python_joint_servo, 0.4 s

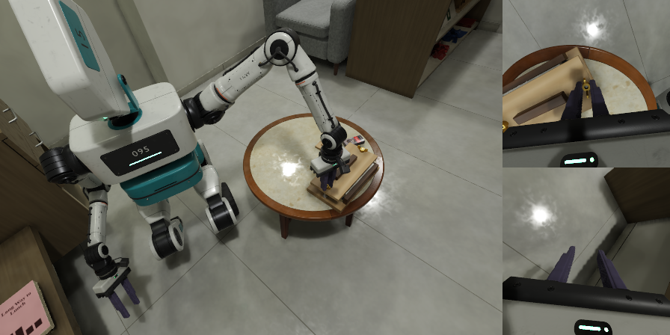R joints -35 6 12 119 18 -51 110, 333 -323 322, 57 0 -82, 71 -49 50, 50. L joints -28 134 -29 102 145 -34 161, 331 541 516, 0 0 -100, 2 -100 0, 17. Torso joints 14. Base. Camera 785 149 1364, -62 16 -77, 41 90 -14
right.servo_j([-0.607, 0.112, 0.213, 2.082, 0.307, -0.895, 1.920])
right.gripper.move(0.050)
left.servo_j([-0.497, 2.346, -0.509, 1.775, 2.539, -0.590, 2.807])
left.gripper.move(0.017)
torso.move(0.014)
base.move(0.000, 0.000, 0.000)

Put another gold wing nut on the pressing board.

right.servo_j([-0.608, 0.111, 0.213, 2.084, 0.306, -0.897, 1.920])
left.servo_j([-0.483, 2.304, -0.488, 1.772, 2.452, -0.606, 2.670])
left.gripper.move(0.000)
